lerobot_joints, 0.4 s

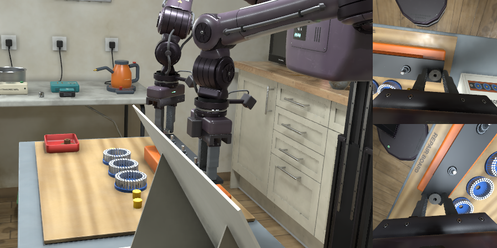R joints 112 27 -131 105 -55 11 -142, 460 -140 100, 0 0 -100, 81 59 0, 35. L joints 96 41 -110 103 -73 0 152, 464 179 99, 0 0 -100, -1 100 0, 35. Torso joints 789. Base. Camera 828 1040 435, -33 -91 -25, -94 33 5
{"right_j1.pos": 111.8, "right_j2.pos": 27.5, "right_j3.pos": -131.5, "right_j4.pos": 105.4, "right_j5.pos": -55.1, "right_j6.pos": 10.6, "right_j7.pos": -142.1, "right_grip.pos": 32, "left_j1.pos": 95.7, "left_j2.pos": 41.2, "left_j3.pos": -110.0, "left_j4.pos": 103.0, "left_j5.pos": -73.0, "left_j6.pos": 0.4, "left_j7.pos": 151.9, "left_grip.pos": 31, "t1.pos": 789.2, "forward.pos": 0.0, "left.pos": 0.0, "turn_left.pos": 0.0}

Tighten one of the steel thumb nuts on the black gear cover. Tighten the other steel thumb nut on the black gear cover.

{"right_j1.pos": 112.4, "right_j2.pos": 26.9, "right_j3.pos": -132.4, "right_j4.pos": 105.3, "right_j5.pos": -54.4, "right_j6.pos": 11.2, "right_j7.pos": -148.4, "right_grip.pos": 15, "left_j1.pos": 94.8, "left_j2.pos": 41.4, "left_j3.pos": -108.8, "left_j4.pos": 102.7, "left_j5.pos": -73.9, "left_j6.pos": 0.1, "left_j7.pos": 158.7, "left_grip.pos": 15, "t1.pos": 789.0, "forward.pos": 0.0, "left.pos": 0.0, "turn_left.pos": 0.0}
